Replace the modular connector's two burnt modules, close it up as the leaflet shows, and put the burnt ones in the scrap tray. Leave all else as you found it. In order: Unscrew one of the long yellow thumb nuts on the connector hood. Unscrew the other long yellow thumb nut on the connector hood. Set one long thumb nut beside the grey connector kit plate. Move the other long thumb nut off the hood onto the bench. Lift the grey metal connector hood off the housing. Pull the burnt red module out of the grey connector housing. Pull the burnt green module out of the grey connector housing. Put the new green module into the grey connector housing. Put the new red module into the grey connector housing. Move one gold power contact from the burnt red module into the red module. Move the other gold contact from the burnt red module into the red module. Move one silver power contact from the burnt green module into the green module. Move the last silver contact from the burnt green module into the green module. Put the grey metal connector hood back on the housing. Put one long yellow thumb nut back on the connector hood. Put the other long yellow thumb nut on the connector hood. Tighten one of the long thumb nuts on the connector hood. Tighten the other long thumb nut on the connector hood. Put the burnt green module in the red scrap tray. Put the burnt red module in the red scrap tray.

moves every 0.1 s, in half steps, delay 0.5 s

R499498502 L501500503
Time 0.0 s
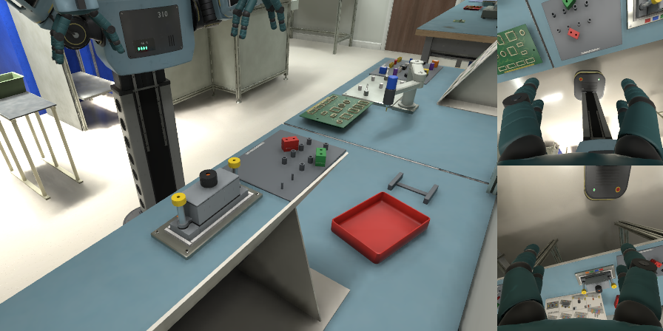C533 R408548448500600500580500559112t519434631i519566631m481566631r481434631e339497482 L505546487500600500420500441112t519566631i519434631m481434631r481566631e517524555

hold
R492496497498504496500
R485494490497508491500 L498498503
R473490479495512482500
R464488471496516473500
R457488467496520466500
R457492464495522461500
R464498464497520455500
R479504467498518448500
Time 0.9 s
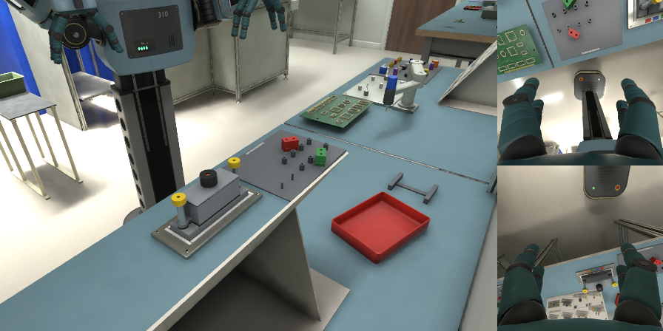C533 R407548447503600499582498557112t519434631i519566631m481566631r481434631e335499483 L505546487500600500420500441112t519566631i519434631m481434631r481566631e517524555

R502510472501512445500e442628475
R533510483501504441500e462642463
R569506498504496440500e493644445
R602500513505486443500e528642430
